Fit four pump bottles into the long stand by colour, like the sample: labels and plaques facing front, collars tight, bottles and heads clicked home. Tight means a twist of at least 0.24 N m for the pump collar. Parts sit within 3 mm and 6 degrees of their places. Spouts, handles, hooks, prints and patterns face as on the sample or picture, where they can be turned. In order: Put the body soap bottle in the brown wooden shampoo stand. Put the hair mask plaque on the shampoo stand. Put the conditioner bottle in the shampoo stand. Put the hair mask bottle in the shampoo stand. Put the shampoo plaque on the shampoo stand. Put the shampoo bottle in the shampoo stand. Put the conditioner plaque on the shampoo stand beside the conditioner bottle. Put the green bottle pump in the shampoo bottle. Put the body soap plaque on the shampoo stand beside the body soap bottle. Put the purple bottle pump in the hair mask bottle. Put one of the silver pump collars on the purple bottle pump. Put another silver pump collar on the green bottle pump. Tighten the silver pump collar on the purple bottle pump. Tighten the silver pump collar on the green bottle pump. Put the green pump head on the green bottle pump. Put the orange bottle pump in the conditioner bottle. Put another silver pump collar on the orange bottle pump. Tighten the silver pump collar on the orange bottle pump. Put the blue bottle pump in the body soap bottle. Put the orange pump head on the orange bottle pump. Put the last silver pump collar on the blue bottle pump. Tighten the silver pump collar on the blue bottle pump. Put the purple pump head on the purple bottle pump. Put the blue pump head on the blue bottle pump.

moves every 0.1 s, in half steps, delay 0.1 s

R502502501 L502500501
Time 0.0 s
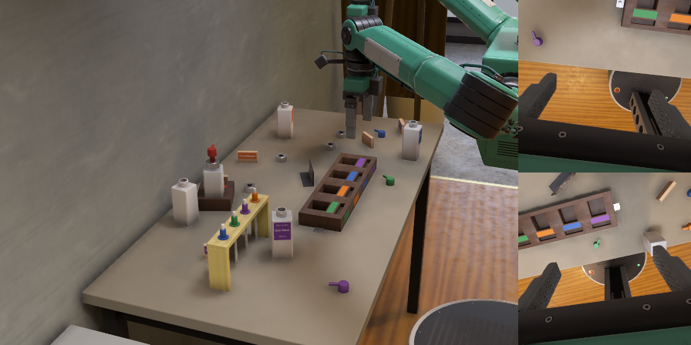C525 R566624712500600500542500591110e628581780 L554640606500600501543499590110e593598522

hold
L501502498
R504500500 L500502496502498501500
L499502493502496501500e505506496
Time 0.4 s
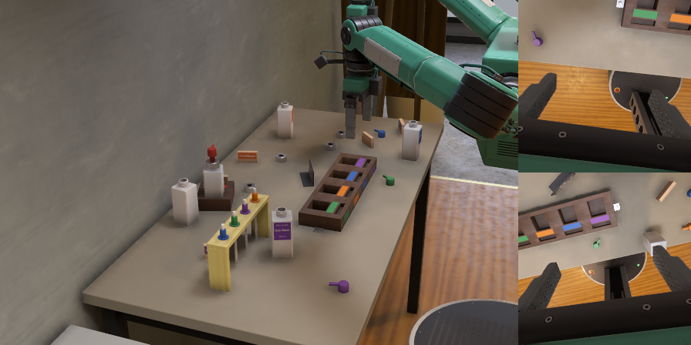C525 R566624712500600500542500591110e628581780 L553640605500600501543499590110e593598522

L497504489502494501500e509502496
L495504488503494499500e508506493
L492504486504492500500e509512491
L491506484504492500500e510514490
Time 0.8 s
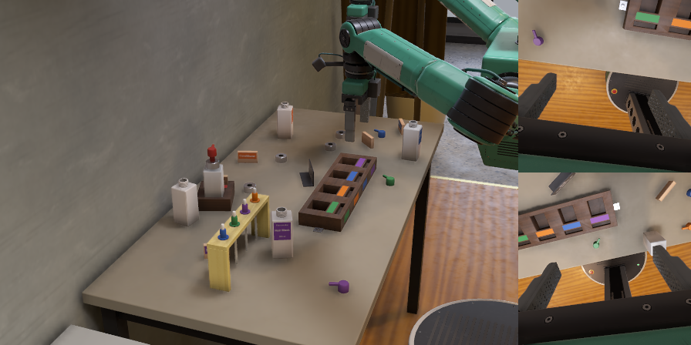C525 R566623712500600500542500591110e628581780 L552641603501600503539497592110e594600521

L490508481504490500500e510518490
L488510480504490500500e510520490
L486512479505488498500e511522488
L485514478505488498500e508524489
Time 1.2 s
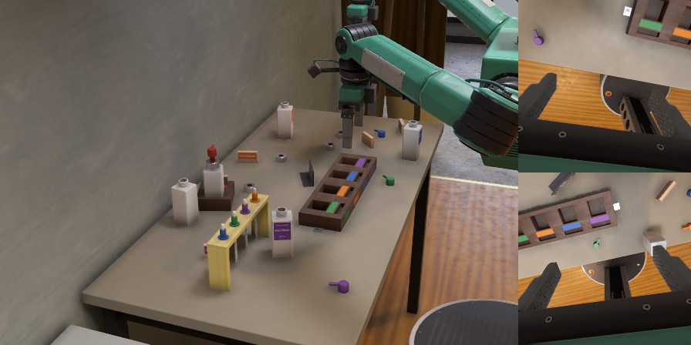C525 R566624712500600500542500591110e628581780 L549642599500600507532494594110e597604518

L485516478505488498500e506528489
L485518478507488499500e508530489
L484520480507488499500e508532489
L483522482508490498500e502536492
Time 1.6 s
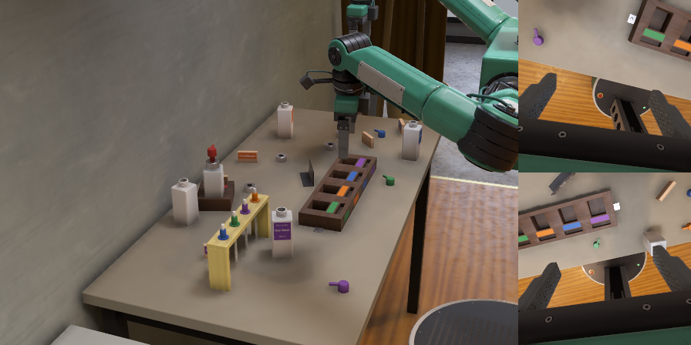C525 R566624712500600500542500591110e628581780 L544646594501599512522488597110e599612515

L481524485506490497500e497538494
L480526487506490497500e497538494
L480528491506492497500e493536496
L481530494506492497500e487542500
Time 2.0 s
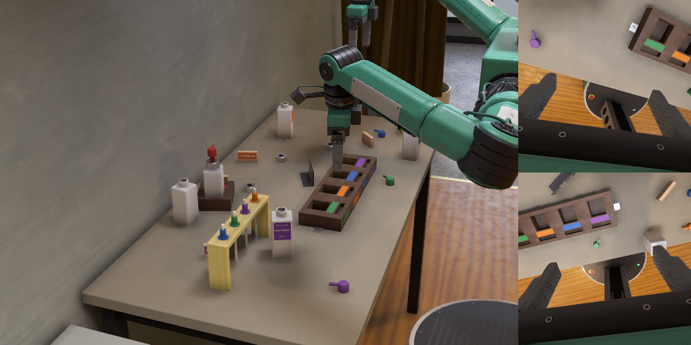C525 R566624712500600500542500591110e628581780 L539651591503598518515482597110e598619514

L480530498504492497500e483540502
L478530502504494497500e479536505
L477530505504496497500e477532505
L475528509502496496500e475528509
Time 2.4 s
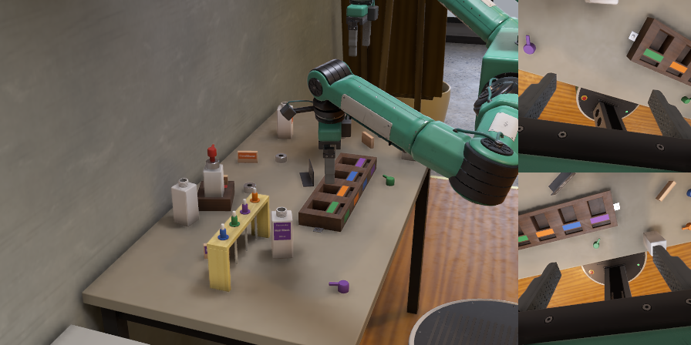C525 R566624712500600500542500591110e628581780 L535657591504598521511478597110e596625514

L475528512502496496500e469522511
R502502501 L476528514499498497500
L476524514498498499500
L476522514e468516517
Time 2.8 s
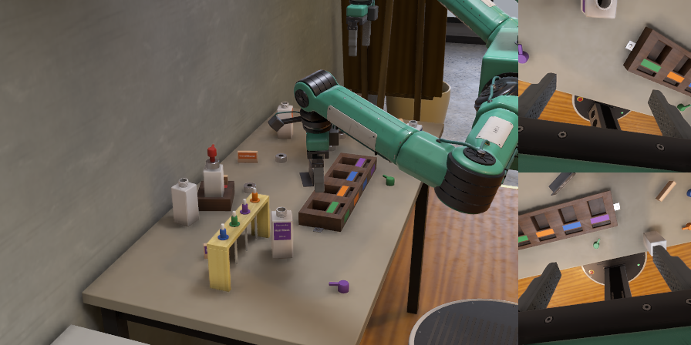C525 R566624712500600500542500591110e628581780 L529663594506597522508478597110e590631517

Re500500500 L477518517496500500500e471504516
L478516515e470498518
L473512517493500501500e466496520
Re501496498 L471512516490498501500e463490523
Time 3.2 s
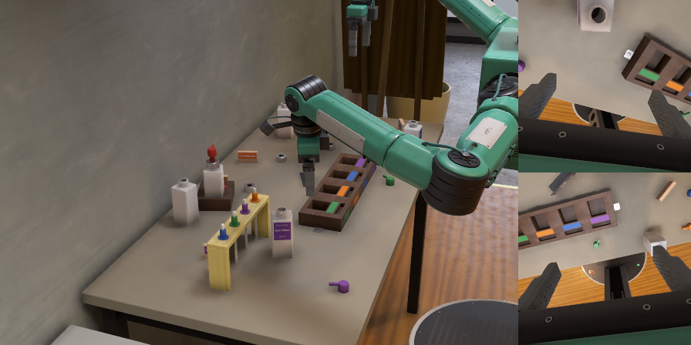C525 R566624712500600500542500591110e628581780 L524666597507598519508480598110e583633521

L474512513490498501500e472490521
Re501500498 L480506507492500502500e475486516
L481504506492500502500e480484516
L479500505491498504500e480484516
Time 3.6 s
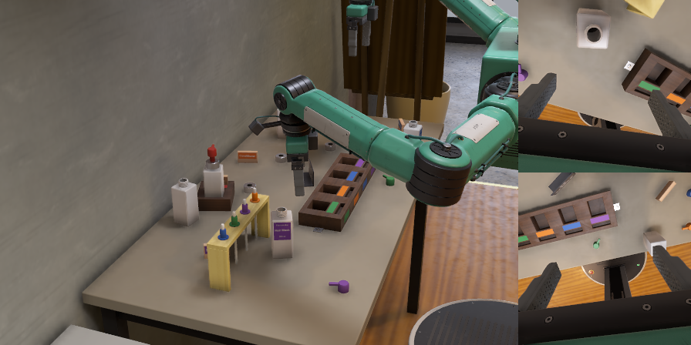C525 R566624712500600500542500591110e628580780 L519668599506599514507486599110e578631524

L482500504491498504500e483484514
L484498500491500504500e487482511
L485496499492500502500e487480511
L486496497492498502500e491480509
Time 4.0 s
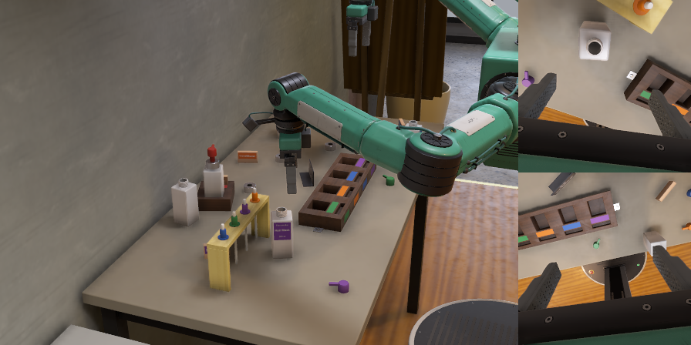C525 R566624712500600500542500591110e628581780 L514668599503600507507493599110e575627527

L488496496494498503500e490484510
L490496497494498503500e494486506
L491496495494498503500e494486506
L493496496
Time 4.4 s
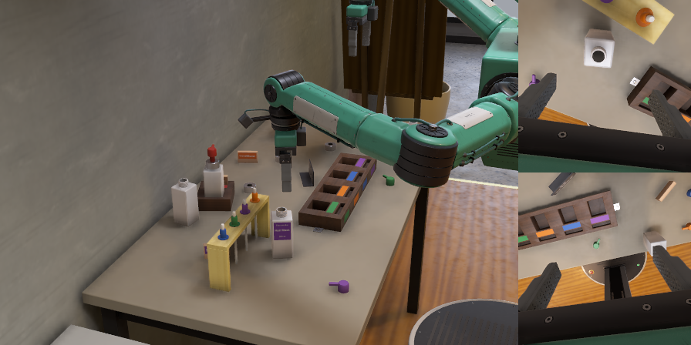C525 R566624712500600500542500591110e629581780 L511667598501600502505498600110e573623529

L496498498496500503500
L498498499
hold
L503500499500498500500
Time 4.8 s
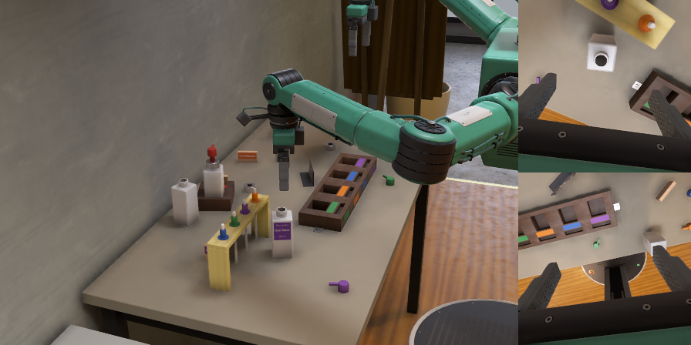C525 R566624712500600500542500591110e628581780 L510666598500600500505500600110e572622529

hold
hold
L502500501
hold
hold
L504500502
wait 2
